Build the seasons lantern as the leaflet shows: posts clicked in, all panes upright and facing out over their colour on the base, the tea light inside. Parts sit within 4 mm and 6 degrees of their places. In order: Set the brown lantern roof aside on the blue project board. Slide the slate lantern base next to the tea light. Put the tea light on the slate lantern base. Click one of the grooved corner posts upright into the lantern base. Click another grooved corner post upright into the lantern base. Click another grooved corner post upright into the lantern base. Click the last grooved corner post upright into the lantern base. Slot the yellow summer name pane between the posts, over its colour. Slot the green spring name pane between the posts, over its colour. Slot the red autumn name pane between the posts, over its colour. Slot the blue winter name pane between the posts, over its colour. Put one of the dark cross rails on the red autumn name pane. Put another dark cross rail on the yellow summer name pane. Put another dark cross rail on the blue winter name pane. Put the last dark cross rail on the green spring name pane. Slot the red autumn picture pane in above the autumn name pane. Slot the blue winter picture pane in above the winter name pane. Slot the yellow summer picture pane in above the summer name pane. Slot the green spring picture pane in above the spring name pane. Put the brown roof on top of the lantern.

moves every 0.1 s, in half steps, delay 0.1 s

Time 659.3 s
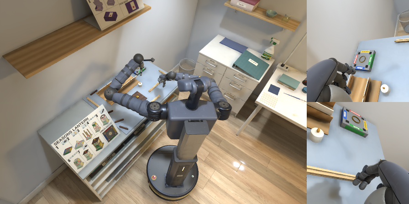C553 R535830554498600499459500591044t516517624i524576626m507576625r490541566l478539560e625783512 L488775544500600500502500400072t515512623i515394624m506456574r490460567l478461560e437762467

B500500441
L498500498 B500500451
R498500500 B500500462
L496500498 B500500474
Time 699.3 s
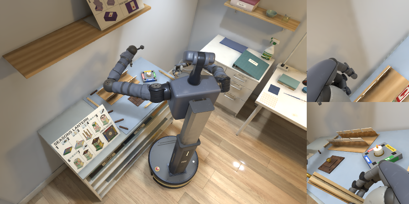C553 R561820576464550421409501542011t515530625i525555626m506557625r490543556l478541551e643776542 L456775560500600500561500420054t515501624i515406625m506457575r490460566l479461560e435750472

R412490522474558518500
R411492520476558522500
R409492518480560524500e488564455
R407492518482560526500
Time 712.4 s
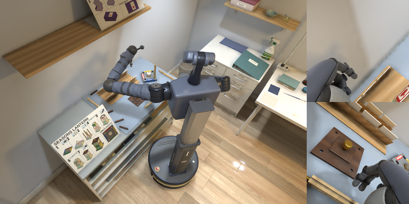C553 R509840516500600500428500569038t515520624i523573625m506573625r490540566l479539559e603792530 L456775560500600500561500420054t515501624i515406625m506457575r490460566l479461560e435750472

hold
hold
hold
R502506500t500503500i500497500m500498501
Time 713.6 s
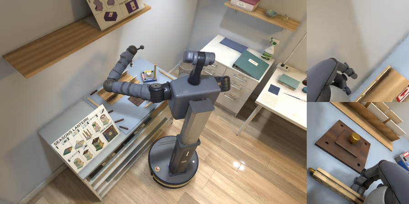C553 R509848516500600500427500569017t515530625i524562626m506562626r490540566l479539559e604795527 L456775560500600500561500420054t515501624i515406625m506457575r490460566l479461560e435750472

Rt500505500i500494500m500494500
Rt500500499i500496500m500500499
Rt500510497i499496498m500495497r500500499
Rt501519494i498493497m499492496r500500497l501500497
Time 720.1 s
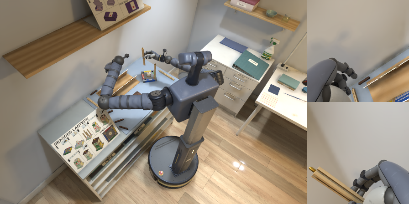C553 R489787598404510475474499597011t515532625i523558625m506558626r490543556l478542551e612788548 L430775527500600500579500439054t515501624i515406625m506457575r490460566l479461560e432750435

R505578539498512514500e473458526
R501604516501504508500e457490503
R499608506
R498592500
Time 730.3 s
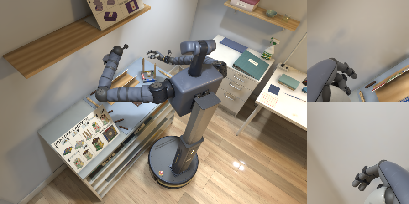C553 R499792607403503478478499597038t515520624i523573626m507573625r490540566l479539560e611759555 L430754527500600500579500439054t515501624i515406625m506457575r490460566l479461560e432731436

hold
L500502500
hold
hold
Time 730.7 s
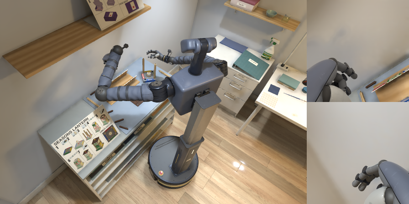C553 R499791607403503478477499597038t515520624i523573626m507573625r490540566l479539560e610757555 L430753527500600500579500439054t515501624i515406625m506457575r490460566l479461560e432729436

R508502499501504494500
R514508498502508488500
R515510496502510486500
R513508496502508486500
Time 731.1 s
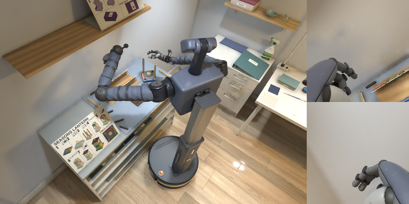C553 R501793607402509481481499598038t515520624i523573626m507573625r490540566l479539560e613758554 L430753527500600500579500439054t515501624i515406625m506457575r490460566l479461560e432728436

R513508498502508486500
R511508498500508486500
R506504491502506488500
R499498484504502490500
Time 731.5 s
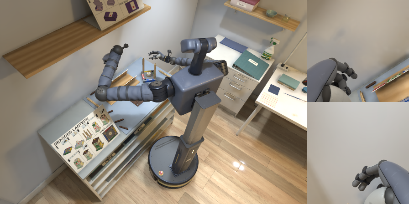C553 R503795606403519487487500599038t515520624i523573626m507573625r490540566l479539560e618765549 L430753527500600500579500439054t515501624i515406625m506457575r490460566l479461560e432728436

R511504494502506488500e481580422
R528514503501514482500e470584405
R538522505500520476500e464572404
R536520502501520472500e461552420
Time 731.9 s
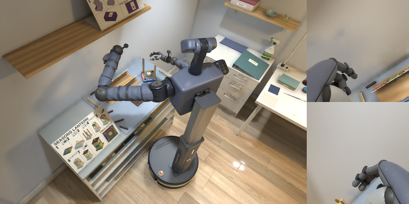C553 R507797605405530493493499600038t515520624i523573626m507573625r490540566l479539560e615781534 L430753527500600500579500439054t515501624i515406625m506457575r490460566l479461560e432728436

R533520500502520468500e464536437
R539528495499526459500e474524451
R548534494494532450500e489512472
R552536495491534446500e500500502
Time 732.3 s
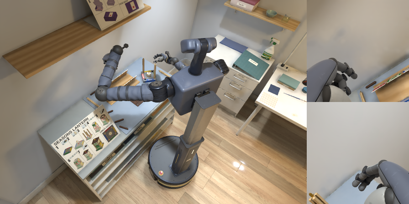C553 R516804605417555508510500599038t515520624i523573626m507573625r490540566l479539560e609790519 L430753527500600500579500439054t515501624i515406625m506457575r490460566l479461560e432729436

R550536494489534445500e505488527
R549538496485534447500e504476547
R549542498483534446500e491470553
R549548498479534448500e476464555
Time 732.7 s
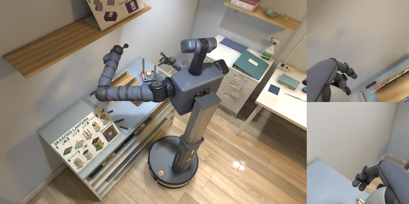C553 R526813604444580518532501595038t515520624i523573626m507573625r490540566l479539560e609788523 L430753527500600500579500439054t515501624i515406625m506457575r490460566l479461560e432729436

R549550498474534449500e460466546
R549552500472532450500
R545558500473530457500
R535564500477522468500
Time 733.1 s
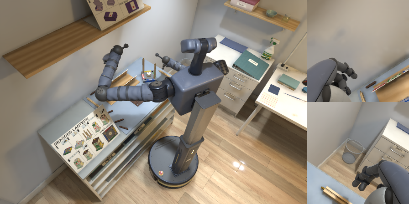C553 R540826603485598510557500582038t515520624i523573626m507573625r490540566l479539560e602782531 L430753527500600500579500439054t515501624i515406625m506457575r490460566l479461560e432729436

R524566500484516477500
R514554500490508488500
R504538501
R502520500
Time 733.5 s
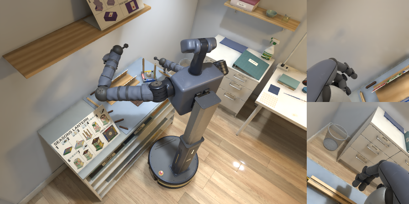C553 R545838603500600500565500576038t515520624i523573626m507573625r490540566l479539560e592778533 L430753527500600500579500439054t515501624i515406625m506457575r490460566l479461560e432729436

R500506500500500500500
hold
hold
hold
hold
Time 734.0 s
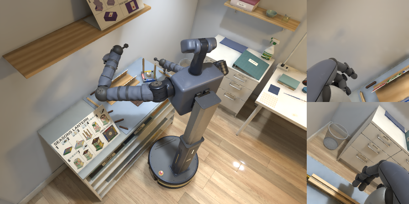C553 R545840603500600500565500576038t515520624i523573626m507573625r490540566l479539560e590778533 L430753527500600500579500439054t515501624i515406625m506457575r490460566l479461560e432729436

R500508498t500504500i500494500m500495500
R500516500
R500526500t500504500i500494500m500495500
R502532502t500504500i500494500m500495500
R502530500i500494500m500495500
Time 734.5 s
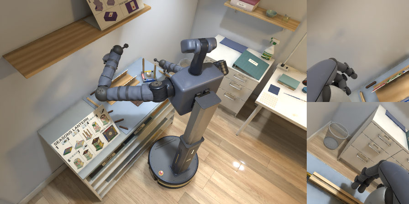C553 R545843603500600500565501576029t515524624i523567626m507569625r490540566l479539560e589777533 L430753527500600500579500439054t515501624i515406625m506457575r490460566l479461560e432729436

R500520500t500503500i500494500m500495500
R500510500t500504500i500494500m500495500
Ri500494500m500495500
Rt499504500i500493499m500495500
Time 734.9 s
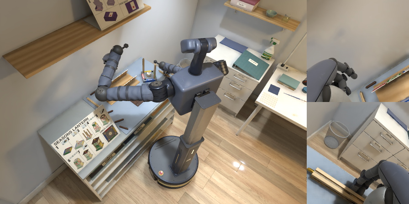C553 R545848603500600500565500576018t516528624i524560626m507562625r490540566l479539560e587777532 L430753527500600500579500439054t515501624i515406625m506457575r490460566l479461560e432729436

Rt499499500i500498499m500495500
Rm500495500
Rm500497500
Rt501511498i499495499m499498499r500500499l500500499
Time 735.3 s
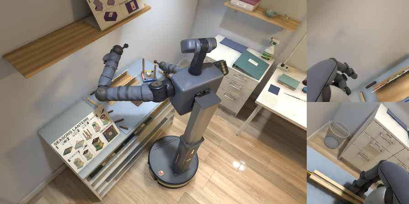C553 R545848603500600500565500576014t515528625i524556626m507557626r490540566l479539560e587777532 L430753527500600500579500439054t515501624i515406625m506457575r490460566l479461560e432729436

Rt502520494i498491497m499494496r500500497l501500497
Rt503526491i498488495m499491494
Rt502523492m499490494r500500497l501501497
Ri497488495r500500497l501500497
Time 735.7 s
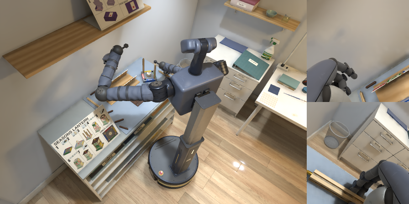C553 R545848603500600500565500576011t515530624i524556625m506557625r490540564l479539558e587777532 L430753527500600500579500439054t515501624i515406625m506457575r490460566l479461560e432729436

Rr500500497l501500498
R500498500t503521493i497489496m500491496r500500497l500500498
R500488500t503518495i499491497m500492497r500500497l500500498
R500472500t502516495m500493497l500500498
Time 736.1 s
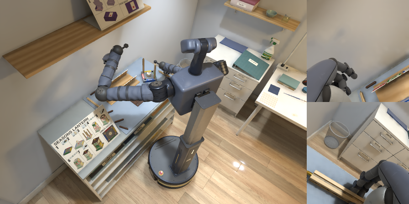C553 R545848603500600500565500576010t514530624i523555625m505556625r491540560l480539555e587777532 L430753527500600500579500439054t515501624i515406625m506457575r490460566l479461560e432729436

R500442500t502514496i499492497m500494497r499501498l500501498
R500414500t501513496e529502511
R502390500t501512497e529496517
R500380498i498493498m500495498r500501499l500501499e521490520
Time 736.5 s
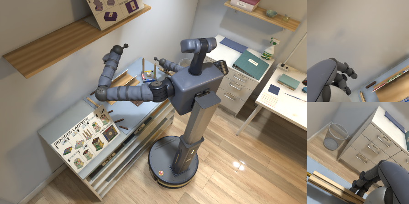C553 R545839603500600500565500576011t515530624i524556625m506557625r490540557l479540552e592778533 L430753527500600500579500439054t515501624i515406625m506457575r490460566l479461560e432729436

R500380500e510484522
R500392500t502512497r500502499l500501499e504480523
R500422500
R500452500
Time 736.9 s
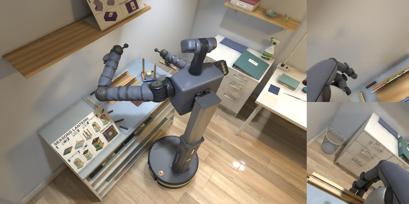C553 R545812603499600500565500576011t514530624i523555626m507557625r490542556l478541551e595775538 L430753527500600500579500439054t515501624i515406625m506457575r490460566l479461560e432728436

R500478500t502511497
hold
hold
Rm499496498
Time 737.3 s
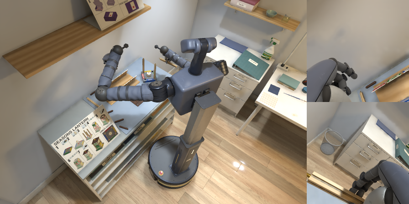C553 R545806603500600500565500576011t515529624i523555626m507557625r490542556l478541551e595773539 L430753527500600500579500439054t515501624i515406625m506457575r490460566l479461560e432728436

R500508500e500510500 L500508500e500508500
R500524500e500524500 L500524500e500524500
R500540500e500538500 L500540500e500538498
R500552500e500544498 L500550500e500546498
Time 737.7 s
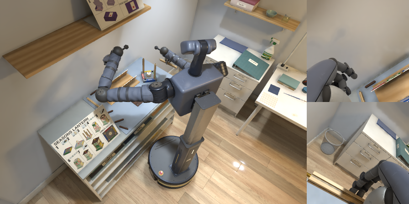C553 R545808603500600500565500576011t515529624i523555626m506557625r490542556l478541551e595776539 L430756527500600500579500439054t515501624i515406625m506457575r490460566l479461560e432731436

R500550500e500544498 L500550500e500544498
R500544500e500542500 L500544500e500542498
R500538500e500542500 L500540498e500542500
R500540500e500542500 L502540498e500542500
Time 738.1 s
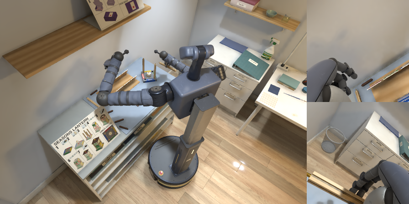C553 R545820603500600500565500576011t515529624i523555626m506557625r490542556l478541551e595785539 L430767527500600500579500439054t515501624i515406625m506457575r490460566l479461560e432740435

R500540500e500542500 L502540500e500540500
R500532500e502540502 L500530500e500538502
Re502524502 L500514500e500524502
L500502500
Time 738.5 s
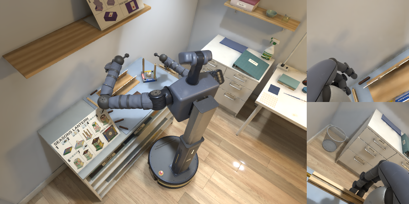C553 R545827603500600500565500576011t515529624i523555626m506557625r490542556l478541551e595794539 L430775527500600500579500439054t515501624i515406625m506457575r490460566l479461560e432749435

hold
hold
hold
R496500501505496505500
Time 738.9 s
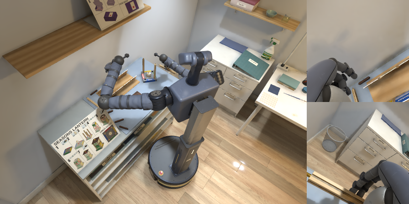C553 R545827603500600500565500576011t515529624i523555626m506557625r490542556l478541551e595795539 L430774526500600500579500439054t515501624i515406625m506457575r490460566l479461560e432750435

R492496501510492512500
R486492502517484521500
R477488502521478532500
R473484503523472541500
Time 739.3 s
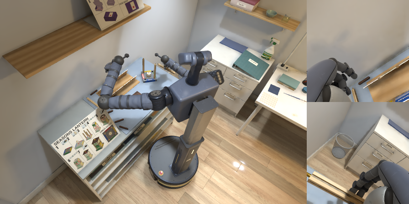C553 R543826604491599506560500580011t515529624i523555626m506557625r490542556l478541551e598797538 L430775527500600500579500439054t515501624i515406625m506457575r490460566l479461560e432750435

R471482505525470545500
R469484505522468547500
R466486506520468550500
R466486508517468552500e556516479
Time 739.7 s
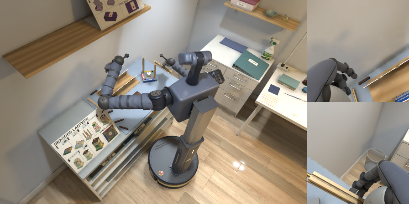C553 R534822605454587517538502592011t515529624i523555626m506557625r490542556l478541551e610804532 L430775527500600500579500439054t515501624i515406625m506457575r490460566l479461560e432750435

R468486511515470553500e551508485
R468488511511470553500e544504491
R466492510507468554500t501510498i499492497
R463494512503468555500
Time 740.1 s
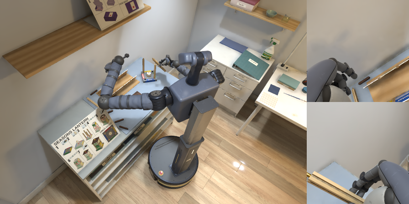C553 R525818607422562510515503599011t515529624i523555626m506557625r490542556l478541551e621806529 L430775527500600500579500439054t515501624i515406625m506457575r490460566l479461560e432750435

R465494512501472553500
R476496512499480540500
R484498509499486526500
R487498506499490518500
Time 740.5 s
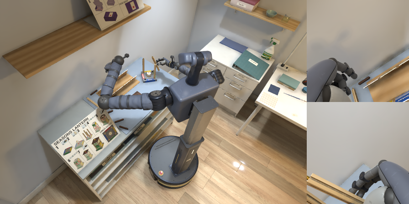C553 R518816608406532494495504600012t514529625i524554625m506556625r490542556l478541551e626801534 L430775527500600500579500439054t515501624i515406625m506457575r490460566l479461560e432750435

R485498504497490518500
R485500504497490518500t502512497m500497499
R492504511497492518500e495404576
R491508515496490522500e466426557
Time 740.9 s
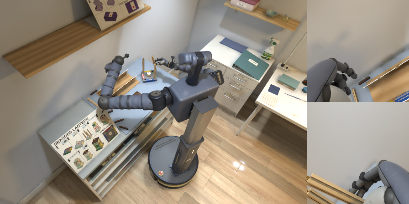C553 R515815609403519487488504599012t514529625i524554625m506557625r490542556l478541551e629788547 L430775526500600500579500439054t515501624i515406625m506457575r490460566l479461560e432750435

R482512509495482528500e437458536
R481514503494484523500e436486517
R486514500495490515500
R494508499497496508500
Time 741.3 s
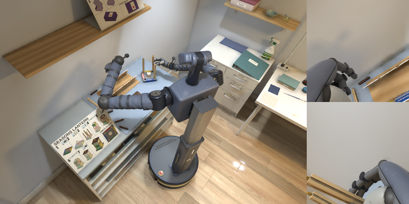C553 R512817610403502477477505597012t514529625i524554625m506557625r490542556l478541551e619777555 L430775527500600500579500439054t515501624i515406625m506457575r490460566l479461560e432750435

hold
hold
hold
hold
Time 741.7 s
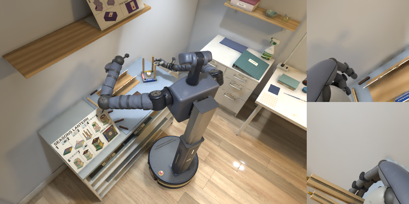C553 R511817610403500476476505597012t514529625i524554625m506557625r490542556l478541551e616778555 L430775527500600500579500439054t515501624i515406625m506457575r490460566l479461560e432750436

R500502500494496499500
R502504502488494498500t503511497
R502508502
R500514500496500499500
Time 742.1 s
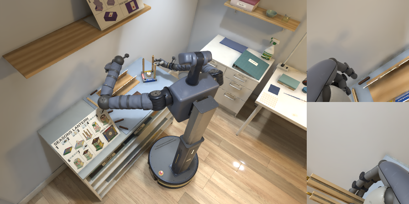C553 R511818611404499474474510596012t514529625i524554625m506557625r490542556l478541551e615776556 L430775527500600500579500439054t515501624i515406625m506457575r490460566l479461560e432750435

R500516498
R500514500
R498514500
R500512500
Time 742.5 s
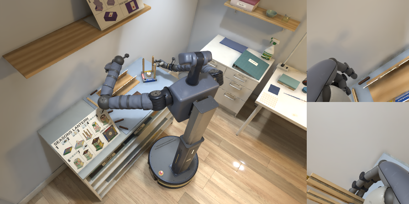C553 R511821611403499474474511596012t515529625i524554625m506557625r490542556l478541551e613777555 L430775527500600500579500439054t515501624i515406625m506457575r490460566l479461560e432750435

hold
hold
R502508500
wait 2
R502500500
